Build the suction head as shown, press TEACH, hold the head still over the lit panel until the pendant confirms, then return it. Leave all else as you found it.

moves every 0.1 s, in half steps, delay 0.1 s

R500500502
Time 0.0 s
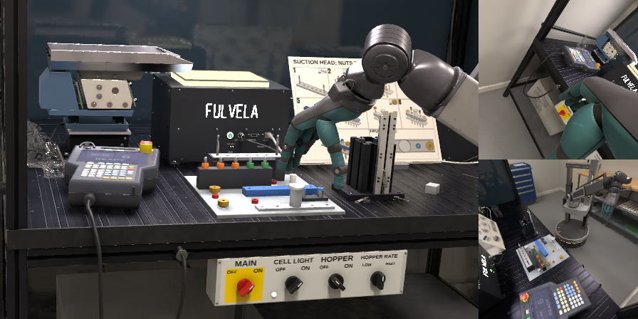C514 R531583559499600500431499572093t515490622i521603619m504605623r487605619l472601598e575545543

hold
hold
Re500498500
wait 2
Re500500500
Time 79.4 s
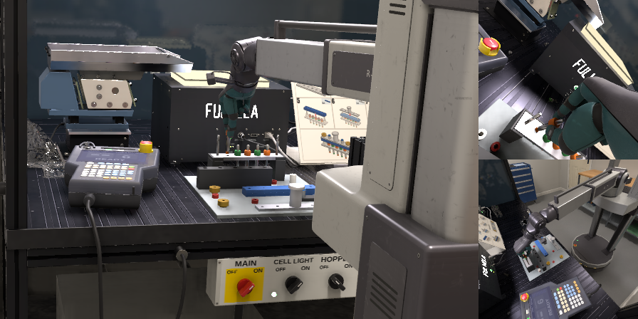C514 R499601717505600506472495596000t517537622i516561622m507533570r492529564l483531556e518549666

R502506500i506467486
R502510500t503532482
R502510500i506467485
R500510502
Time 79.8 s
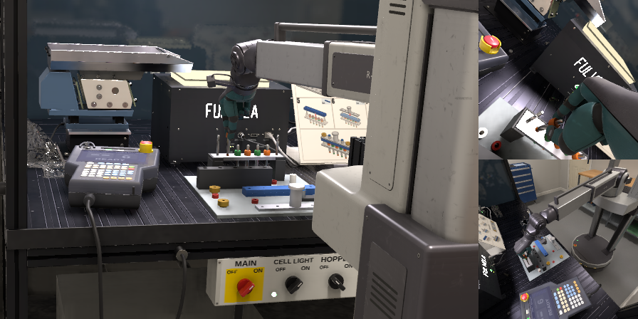C514 R499602717505600506472495596000t517537622i516561622m507533570r492529564l483531556e518551666

R500510502
R500510502
hold
R502500500
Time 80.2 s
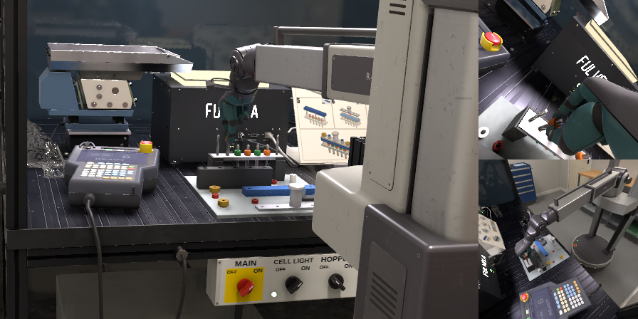C514 R499605717505600506472495596000t516537622i516561622m507533570r492529564l483531556e518553666

hold
hold
R502508500
R502518502
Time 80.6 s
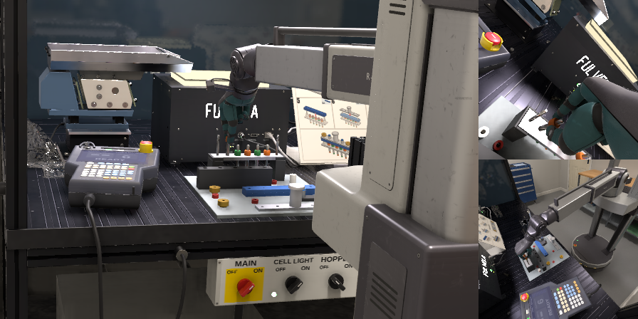C514 R499605717505600507472495596000t516537622i516561622m507533570r492529564l483531556e518553666

R500530502
R500534502
R500528500
R502518500t502525488i504475491
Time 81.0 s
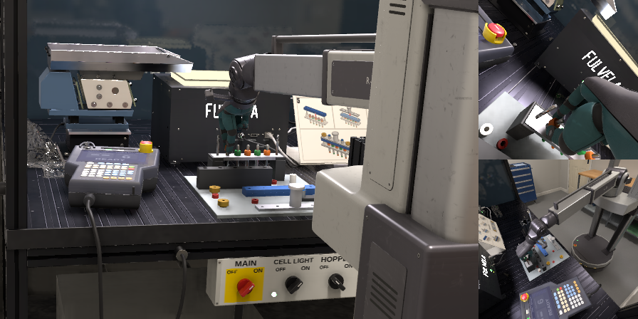C514 R499611717505600506472495596000t516537622i516561622m507533570r492529564l483531556e518558666

R502510500t501509497i501491498r500500499
Rt500499500i500501500r500500499
Rr499500500
Rt500499500r499500500
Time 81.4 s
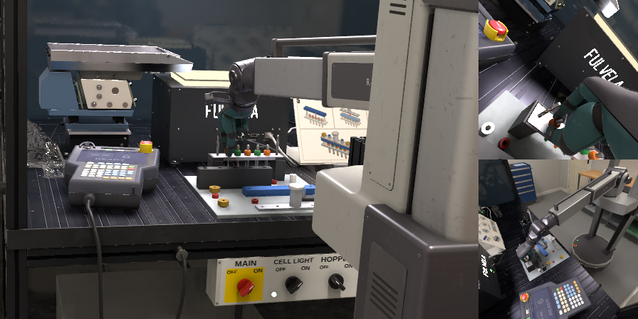C514 R499612717505600507472495596000t516537622i516563622m507533570r492529564l483531556e518559666

Rt500498500i500499500r500500499
Rt500496500i500502500r501500500
Rt500489500i499506500m500500504r500500503l500499504
Rt499487501i499508500m500501505r499501506l500500505
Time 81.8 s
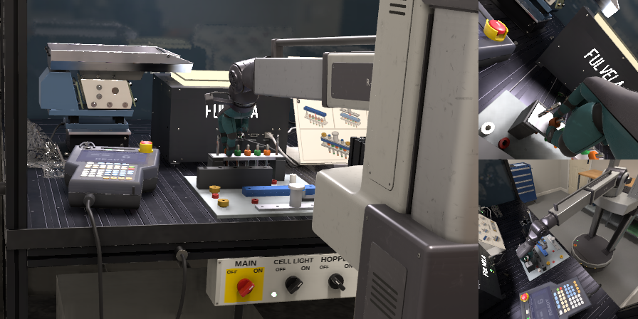C514 R499612717505600507472495596000t516536621i516565623m507533570r493529564l483531557e518559666

Rt499486501i499506500m500502511l500499508
Rt499495501i500501500m500501506l500501508
Rt500501500i500498500m500500508r500501503
Ri500497500m499502507r500501503
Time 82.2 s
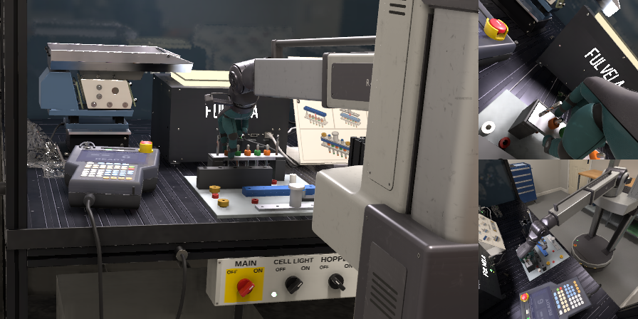C514 R499613717505600506472495596014t515523622i515571623m507534579r492530571l482530565e518560666

Rt500503500r500501503
Rm500501503r499501503l500501502
Rm500501502l500501502
Rr500500502l500501502
Rl501501502
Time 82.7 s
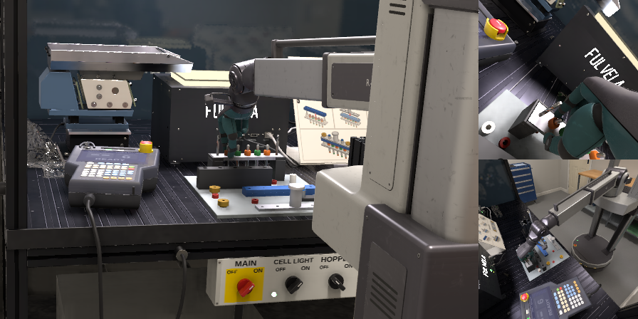C514 R499613717505600506472495596011t515526622i515569623m506536587r491532577l481532569e518560666

Rr500500501
R502496502r500500501
R502480500l500500501
R502462500
R500456500l500500501
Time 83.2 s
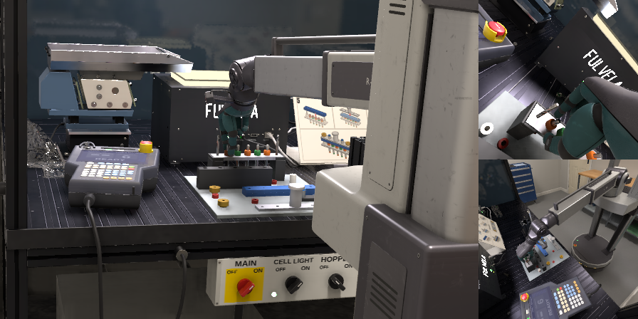C514 R499610717505600506472495596011t515526622i515569623m506536587r491532578l482532570e518558666

R500462502
R502480500
hold
hold
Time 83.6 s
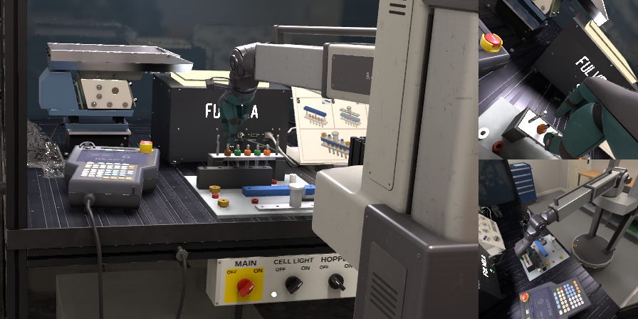C514 R499604717505600506472495596011t515526622i515569623m506536587r491532578l482532570e518552666

hold
Rt500499500i500502500
Rt499492501i499510500
Rt499479502i499523499
Rt500470501i500530497
Rt501474499i501525495
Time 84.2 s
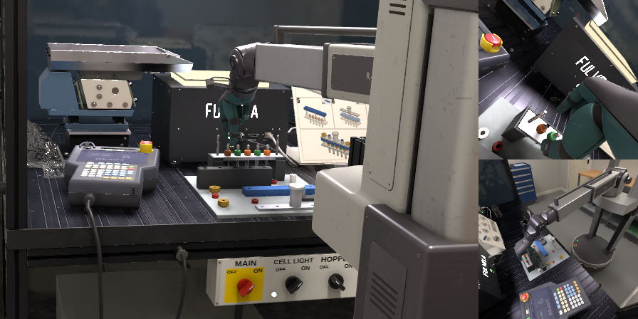C514 R499604717505600506472495596032t514513624i514584623m506536587r491532578l482532570e518552666

Rt501482498
hold
Rt500496499
hold
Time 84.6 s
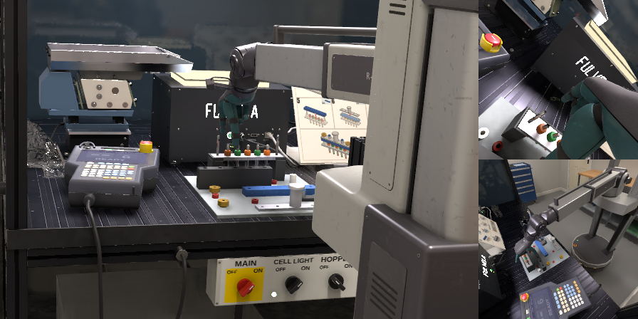C514 R499604717505600506472495596065t515490622i515604618m506536587r491532578l482532570e518552666

R500492500t500503500i500497501
R500478498t500507500i500494502
R500476488500506500500t500510500i500491503
R499488473500518500500t500511500i500490503
R496504458500530502500t500510497i500490498
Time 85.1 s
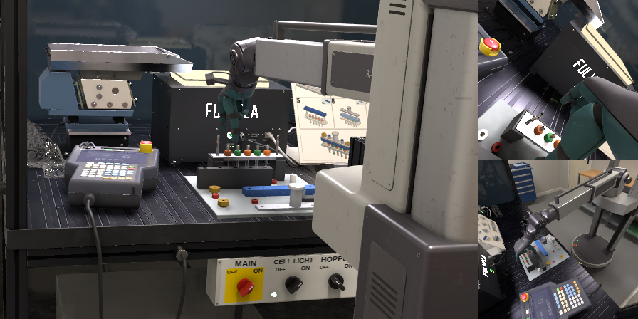C514 R498600716505600507474495596055t515497622i515598620m506536587r491532578l482532570e517549665

R495518452497534504500t500511489i500490491
R494526448497534504500t500510487i500490486
R494528448498534502500t500509488i501490486
R492526447500534502500t501509492i501490491
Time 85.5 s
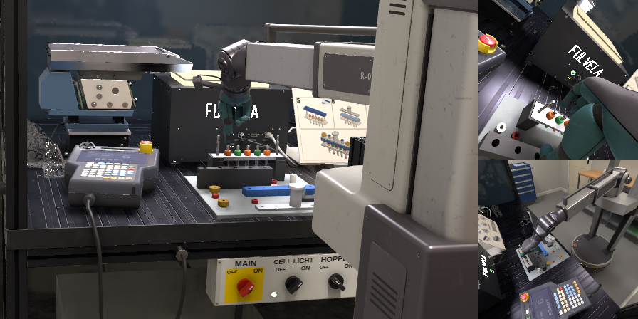C514 R497603706504600504497496600034t516511613i515584614m506536587r491532578l482532570e512552655

R494526448498534502500t501509494i501490496
R494528446498534502500t501510497i501490499
R494528448498534502500t501504498i501495500
R494526448498534502500t501504499i501495500
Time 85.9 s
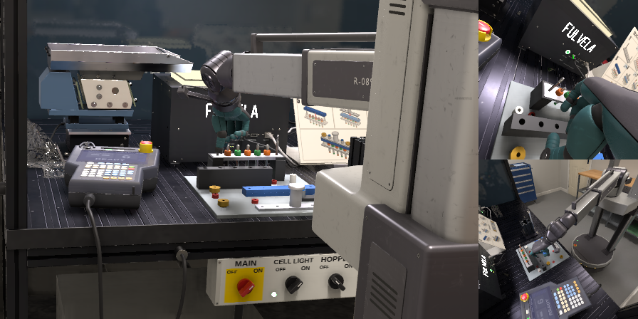C514 R495609695503600503522497598017t517522605i517572605m506536587r491532578l482532570e505556645

R494528448497534504500t500503500
R496528448497534504500t500503500i500498500
R495526450498532502500t500501500i500498499
R495522460498524502500t501505498i501493497m500499497r500499496l501500498
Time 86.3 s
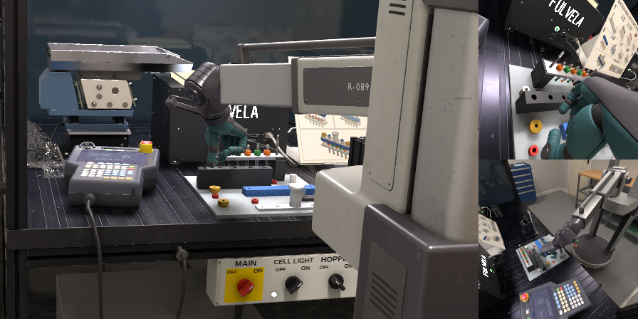C514 R494615683501600501545498589010t517527604i518567605m506536587r491532578l482532570e499561637

R496520477498514502500t500501500i499500500m500501500r500500499l500500501
R500516492498508500500i499502501m500500501
Rr500500501
hold
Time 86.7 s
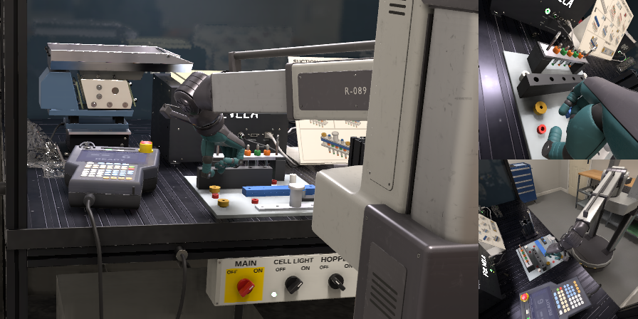C514 R493619677500600501557499582007t517529604i518566605m506536586r491532577l482532570e496564633

hold
R502518502498498502500
R504538503
R504546503
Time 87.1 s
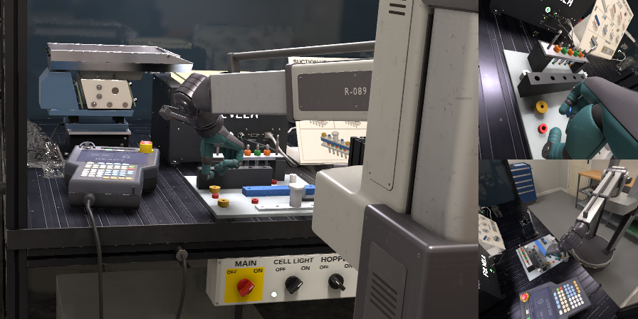C514 R493621677500600500556500583008t517528604i518567605m506536587r491531578l481532571e496565633

R504542501
R502530500
R502520500
R502510502
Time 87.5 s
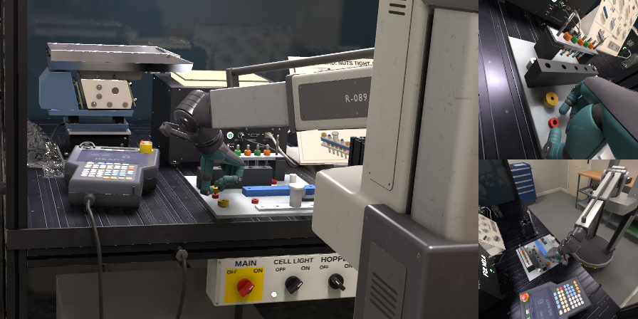C514 R493629677500600500556500583008t517528604i518567605m506536587r491531578l481532571e496573634

hold
hold
Rt500503500i500496499
R502500500t500505500i501495499
Ri501495499
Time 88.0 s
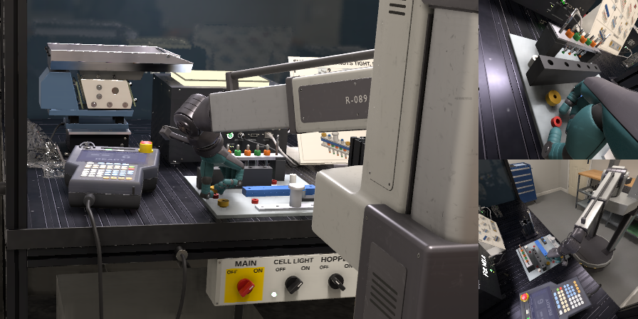C514 R493631677500600500556500583008t517529604i518567605m506536587r491531578l481532571e496574634

Ri500495499
Rt500502500i500496499
Ri500496499
Rt500502500i500496499
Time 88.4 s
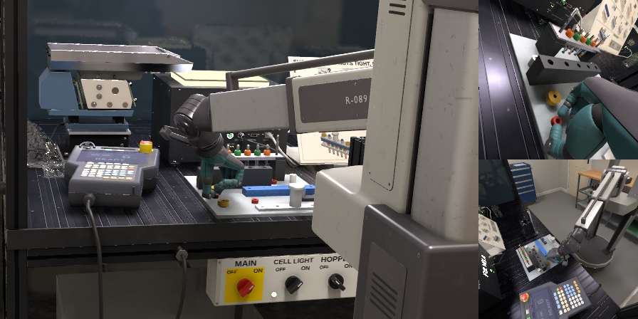C514 R493631677500600500556500583000t517533604i519560604m506536587r491531578l481532571e496574634

Rt500503500i500496500
Rt500500499i500499500m500500499
Rt501503498i501498499m500500497r500499498l501500498
Ri501497498m500498496r500499496l502499497
